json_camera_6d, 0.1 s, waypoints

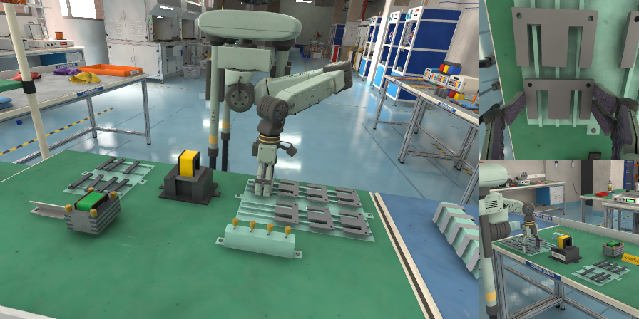R 79 79 910, -6 91 42, -18 40 -90, 96. Base. Camera 466, 6 -91 -42
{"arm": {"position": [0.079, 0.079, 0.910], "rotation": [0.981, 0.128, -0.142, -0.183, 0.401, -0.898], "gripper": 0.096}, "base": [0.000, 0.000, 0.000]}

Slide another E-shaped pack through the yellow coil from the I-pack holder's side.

{"arm": {"position": [0.079, 0.074, 0.907], "rotation": [0.982, 0.125, -0.143, -0.182, 0.405, -0.896], "gripper": 0.086}, "base": [-0.001, 0.000, 0.000]}
